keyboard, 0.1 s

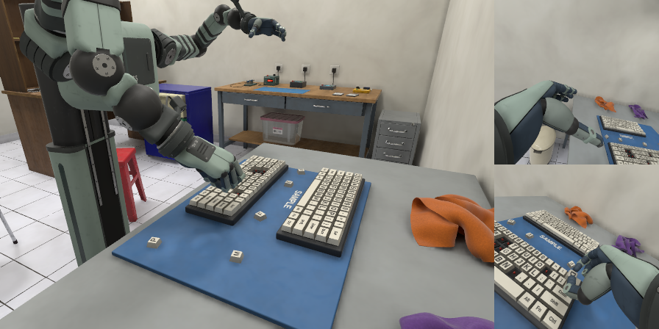R -39 240 495, 18 89 41, 92 -1 -38, 5, tips 15 25 91, 15 49 92, 5 37 60, -8 34 54. L 62 -32 1011, 1 42 -91, -99 10 3, 81, tips 13 10 103, 18 -89 104, 3 -89 105, -11 -90 102. Base. Camera 311, 0 37 93, 100 0 0

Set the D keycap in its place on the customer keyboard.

R> d3 w8 q4 x2
